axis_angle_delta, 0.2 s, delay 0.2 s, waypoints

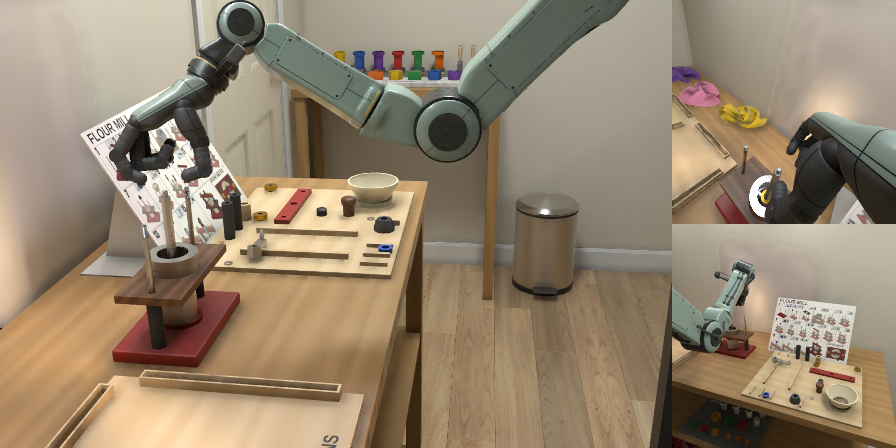R 475 570 236, -27 19 -94, 50 87 3, 29, tips 22 23 129, 22 90 130, 8 52 89, -13 48 79. Base. Camera -524 1048 582, 73 -58 -36, -63 -77 -3

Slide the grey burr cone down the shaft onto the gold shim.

position: 1.3 -8.5 -0.3; rotation: -0.98 -0.03 0.22 0.7; gripper: 2.9; thumb: 0.0 0.0 0.0; index: 0.0 0.0 0.0; middle: 0.0 0.0 0.0; ring: 0.0 0.1 0.0
base: 0.0 0.0 0.0
